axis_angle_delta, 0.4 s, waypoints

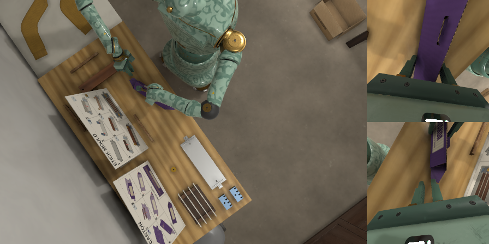R 453 -118 66, 14 50 -86, 87 35 35, 17. L 478 57 25, 2 -13 -99, -99 -10 -1, 55. Base. Camera 559 317 1528, -5 -3 -100, -62 78 1

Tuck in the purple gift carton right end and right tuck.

right position: 1.7 0.6 -0.4; rotation: 0.29 -0.22 0.93 15.6
left position: 0.0 0.1 -0.1; gripper: 4.0
base: 0.0 0.0 0.0
